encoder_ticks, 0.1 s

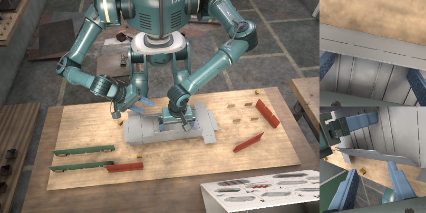R joints 41 39 -38 106 -90 81 -136, 437 -91 120, -2 70 -71, 4 -71 -70, 44. L joints 96 10 -116 76 -78 68 -115, 503 25 47, 1 0 -100, 3 -100 0, 110. Torso joints 365. Base. Camera 979 -66 833, -60 3 -80, 9 100 -2
2518,2495,1615,3250,1024,2968,503,44,3139,2161,733,2918,1159,2816,738,110,365,0,0,2048

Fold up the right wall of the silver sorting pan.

2515,2522,1639,3199,1045,3003,440,44,3114,2166,722,2914,1150,2792,731,110,364,0,0,2048
